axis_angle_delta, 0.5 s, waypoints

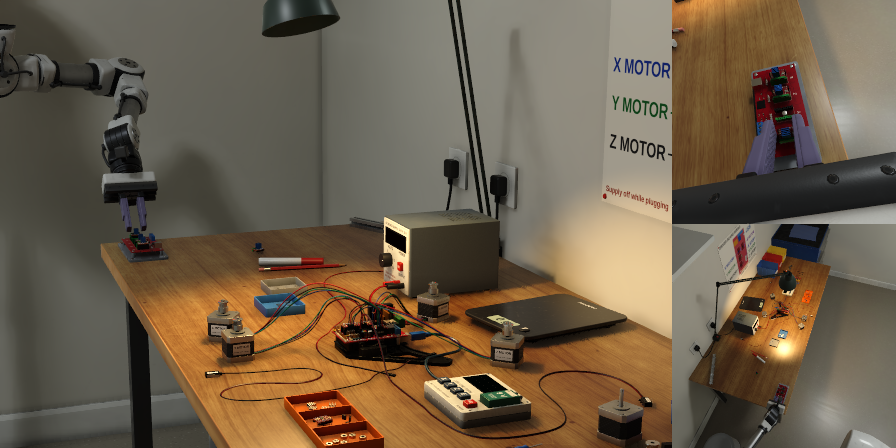R 589 -255 51, 20 -68 -71, -96 -29 1, 20. Base. Camera 896 -2551 548, 5 98 -21, 100 -5 0

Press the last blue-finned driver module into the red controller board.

position: 5.5 -0.9 4.5; rotation: 0.21 0.08 0.98 8.2
base: 0.0 0.0 0.0
